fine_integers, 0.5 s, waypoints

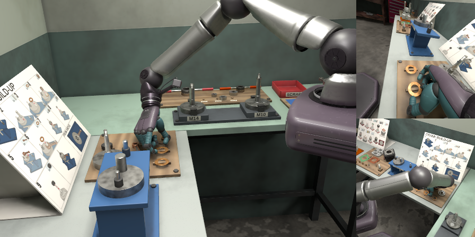R 512 128 8, -37 -4 -93, -10 99 0, 30, tips 16 16 107, 16 78 108, 6 43 74, -10 41 66, -21 39 60. Base. Camera -17 837 491, 50 -77 -40, -84 -53 -4
51170,12786,848,1438,-27622,232,2998,1642,1593,10731,1626,7842,10791,630,4339,7432,-971,4050,6599,-2146,3908,5962,0,0,0

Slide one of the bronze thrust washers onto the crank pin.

51157,12849,279,1443,-27631,226,2175,1642,2243,10614,1625,7253,10694,631,4343,7417,-972,4055,6609,-2118,3945,5899,-6,0,0
